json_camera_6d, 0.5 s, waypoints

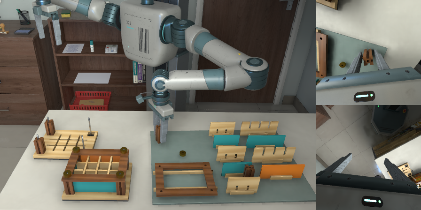R -515 -317 1437, -1 85 53, 77 34 -54, 128. L 9 129 1251, -1 85 53, -45 -47 76, 46. Base. Camera 801, 1 -85 -52
{"right": {"position": [-0.515, -0.317, 1.437], "rotation": [0.635, -0.401, 0.660, 0.773, 0.342, -0.535], "gripper": 0.128}, "left": {"position": [0.009, 0.129, 1.251], "rotation": [-0.891, 0.231, -0.391, -0.454, -0.473, 0.755], "gripper": 0.046}, "base": [0.000, 0.000, 0.000]}

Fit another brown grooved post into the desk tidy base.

{"right": {"position": [-0.515, -0.317, 1.437], "rotation": [0.635, -0.400, 0.661, 0.773, 0.341, -0.535], "gripper": 0.128}, "left": {"position": [0.010, 0.129, 1.251], "rotation": [-0.891, 0.232, -0.391, -0.454, -0.473, 0.755], "gripper": 0.000}, "base": [0.000, 0.000, 0.000]}
